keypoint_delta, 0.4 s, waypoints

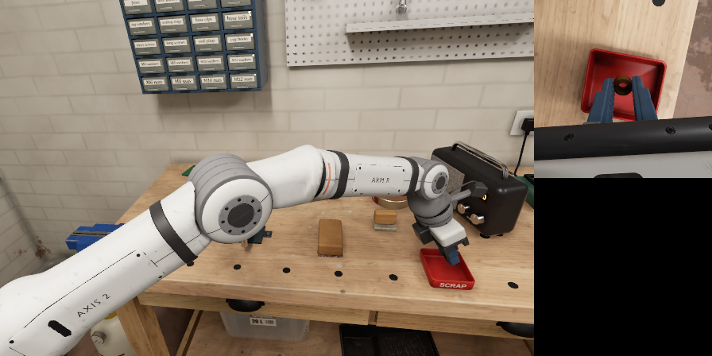R 362 495 517, 43 90 5, 11 0 -99, 20. Camera 550, -3 48 88, 100 6 0

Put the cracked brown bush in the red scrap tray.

R500533498500500494500500514
